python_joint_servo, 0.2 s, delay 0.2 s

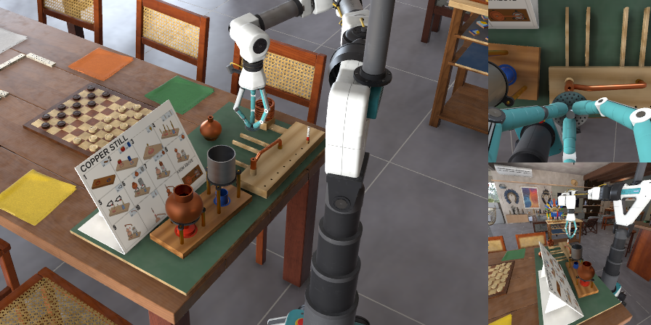R joints 89 78 -100 126 -97 82 6, 341 -295 247, 0 0 -100, -74 -68 0, 7, tips 0 -9 199, 9 5 200, -9 5 200. Torso joints 475. Base. Camera -121 1396 1496, 22 -75 -63, -96 -28 0
arm.servo_j([1.560, 1.361, -1.745, 2.196, -1.690, 1.427, 0.100])
arm.gripper.move(0.007)
arm.move_thumb(0.000, -0.009, 0.199)
arm.move_index(0.009, 0.005, 0.200)
arm.move_middle(-0.009, 0.005, 0.200)
torso.move(0.475)
base.move(0.000, 0.000, 0.000)

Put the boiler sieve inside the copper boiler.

arm.servo_j([1.587, 1.008, -1.719, 2.110, -1.639, 1.453, 0.361])
arm.gripper.move(0.000)
arm.move_thumb(0.000, -0.002, 0.197)
arm.move_index(-0.001, 0.001, 0.196)
arm.move_middle(0.000, 0.000, 0.196)
